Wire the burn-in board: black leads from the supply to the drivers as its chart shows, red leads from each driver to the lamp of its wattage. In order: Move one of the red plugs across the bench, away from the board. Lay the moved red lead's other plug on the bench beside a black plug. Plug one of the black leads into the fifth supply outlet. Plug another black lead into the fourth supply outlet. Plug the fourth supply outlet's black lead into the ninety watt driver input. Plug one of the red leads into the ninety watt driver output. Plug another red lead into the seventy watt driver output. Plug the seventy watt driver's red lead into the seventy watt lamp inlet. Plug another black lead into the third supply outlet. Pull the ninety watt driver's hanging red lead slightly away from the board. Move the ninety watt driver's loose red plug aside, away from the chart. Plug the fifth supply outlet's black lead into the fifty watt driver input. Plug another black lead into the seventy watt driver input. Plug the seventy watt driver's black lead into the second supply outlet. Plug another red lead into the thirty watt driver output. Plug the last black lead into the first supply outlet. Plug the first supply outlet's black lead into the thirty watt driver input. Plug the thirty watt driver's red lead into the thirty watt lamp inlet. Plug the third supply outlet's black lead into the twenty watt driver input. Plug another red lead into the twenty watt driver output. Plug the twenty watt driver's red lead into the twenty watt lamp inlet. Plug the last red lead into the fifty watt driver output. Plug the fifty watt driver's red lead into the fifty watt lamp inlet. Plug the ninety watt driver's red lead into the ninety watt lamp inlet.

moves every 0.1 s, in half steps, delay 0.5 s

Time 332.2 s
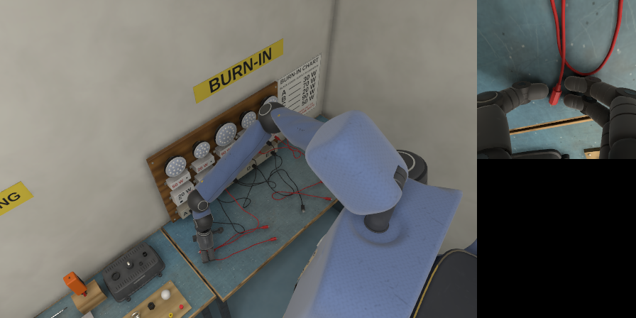C546 R434852443487599499531503405022t500477658i515520658m485522660e517712504

hold
Rt500504500i500498502m500495500
Ri500498502m500495500
Rt500503500i500498502
Rt500498501i500498503m500500501
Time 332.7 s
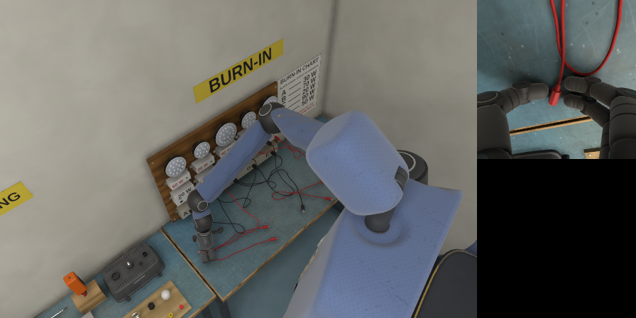C546 R434852443488599499531503405017t500479658i515519657m485519660e517712503

Rm500501500
Ri500498503
Rt500501500i500502502m500498499
Rt500503499i500501502m500496499
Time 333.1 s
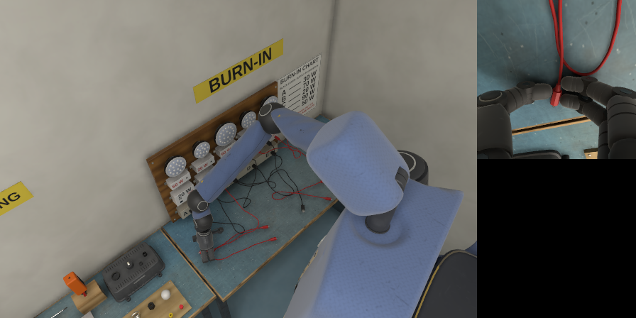C546 R434852443488599499531503405010t500483658i515516657m485515660e517712503

R501508501501500501500t500505498i500500501m500495498
hold
hold
R501504501t500504498i500498501m500495498
